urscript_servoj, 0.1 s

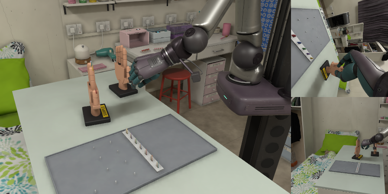R joints -22 14 18 116 -89 39 63, 508 192 193, 41 -49 -77, 83 55 10, 3, tips 15 33 124, 16 59 125, 6 43 74, -10 40 66, -21 39 59. Torso joints 617. Base. Camera 503 921 528, -3 -89 -46, -100 3 0
servoj([-0.3897, 0.2437, 0.3227, 2.0272, -1.5450, 0.6742, 1.1040])
rq_move(247)
set_thumb([0.015, 0.033, 0.124])
set_index([0.016, 0.059, 0.125])
set_middle([0.006, 0.043, 0.074])
set_ring([-0.010, 0.040, 0.066])
set_little([-0.021, 0.039, 0.059])
set_torso([0.617])
set_base([0.000, 0.000, 0.0000])

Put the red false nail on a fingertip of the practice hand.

servoj([-0.5600, 0.4420, 0.3615, 1.9493, -1.6579, 0.9065, 1.3045])
rq_move(244)
set_thumb([0.015, 0.032, 0.125])
set_index([0.015, 0.060, 0.125])
set_middle([0.006, 0.044, 0.074])
